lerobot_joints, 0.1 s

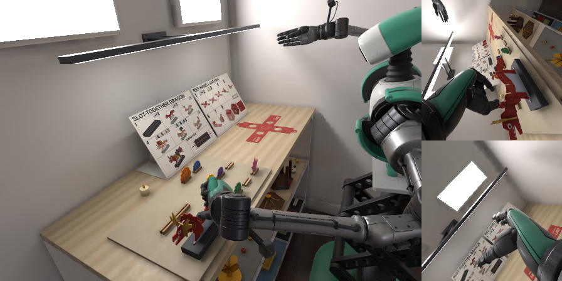R joints 28 112 24 135 -116 58 -23, 468 -229 492, 82 56 -14, 56 -83 -2, 96, tips 15 -12 123, 21 106 124, 4 106 125, -13 107 122, -28 104 102. L joints 128 106 -113 84 141 -71 -131, 449 543 155, 76 -4 -65, -6 99 -12, 12, tips 15 -27 124, 15 -65 125, 6 -44 69, -10 -42 62, -22 -40 56. Torso joints 226. Base. Camera 155 941 580, 49 -76 -43, -86 -50 -10
{"right_j1.pos": 27.5, "right_j2.pos": 111.7, "right_j3.pos": 24.3, "right_j4.pos": 135.2, "right_j5.pos": -115.9, "right_j6.pos": 57.8, "right_j7.pos": -23.5, "right_grip.pos": 100, "right_thumb_x.pos": 14.9, "right_thumb_y.pos": -12.0, "right_thumb_z.pos": 123.1, "right_index_x.pos": 21.1, "right_index_y.pos": 105.6, "right_index_z.pos": 124.2, "right_middle_x.pos": 3.9, "right_middle_y.pos": 106.3, "right_middle_z.pos": 125.3, "right_ring_x.pos": -12.5, "right_ring_y.pos": 106.7, "right_ring_z.pos": 121.6, "right_little_x.pos": -28.1, "right_little_y.pos": 104.4, "right_little_z.pos": 102.2, "left_j1.pos": 128.3, "left_j2.pos": 105.9, "left_j3.pos": -112.9, "left_j4.pos": 83.5, "left_j5.pos": 141.1, "left_j6.pos": -70.6, "left_j7.pos": -130.6, "left_grip.pos": 13, "left_thumb_x.pos": 15.3, "left_thumb_y.pos": -27.3, "left_thumb_z.pos": 124.3, "left_index_x.pos": 15.3, "left_index_y.pos": -65.4, "left_index_z.pos": 125.4, "left_middle_x.pos": 6.2, "left_middle_y.pos": -43.7, "left_middle_z.pos": 69.2, "left_ring_x.pos": -10.1, "left_ring_y.pos": -41.7, "left_ring_z.pos": 62.4, "left_little_x.pos": -22.0, "left_little_y.pos": -40.1, "left_little_z.pos": 55.8, "t1.pos": 225.8, "forward.pos": 0.0, "left.pos": 0.0, "turn_left.pos": 0.0}

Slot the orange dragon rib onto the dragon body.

{"right_j1.pos": 27.5, "right_j2.pos": 111.7, "right_j3.pos": 24.4, "right_j4.pos": 135.2, "right_j5.pos": -115.9, "right_j6.pos": 57.8, "right_j7.pos": -23.5, "right_grip.pos": 100, "right_thumb_x.pos": 14.9, "right_thumb_y.pos": -12.0, "right_thumb_z.pos": 123.1, "right_index_x.pos": 21.1, "right_index_y.pos": 105.6, "right_index_z.pos": 124.3, "right_middle_x.pos": 3.9, "right_middle_y.pos": 106.3, "right_middle_z.pos": 125.3, "right_ring_x.pos": -12.6, "right_ring_y.pos": 106.7, "right_ring_z.pos": 121.6, "right_little_x.pos": -28.1, "right_little_y.pos": 104.3, "right_little_z.pos": 102.2, "left_j1.pos": 125.6, "left_j2.pos": 107.4, "left_j3.pos": -110.6, "left_j4.pos": 95.6, "left_j5.pos": 134.8, "left_j6.pos": -56.0, "left_j7.pos": -118.1, "left_grip.pos": 12, "left_thumb_x.pos": 15.2, "left_thumb_y.pos": -28.0, "left_thumb_z.pos": 124.3, "left_index_x.pos": 15.2, "left_index_y.pos": -66.3, "left_index_z.pos": 126.0, "left_middle_x.pos": 6.1, "left_middle_y.pos": -43.5, "left_middle_z.pos": 70.6, "left_ring_x.pos": -10.1, "left_ring_y.pos": -41.7, "left_ring_z.pos": 64.4, "left_little_x.pos": -22.0, "left_little_y.pos": -40.1, "left_little_z.pos": 57.8, "t1.pos": 225.9, "forward.pos": 0.0, "left.pos": 0.1, "turn_left.pos": 0.0}
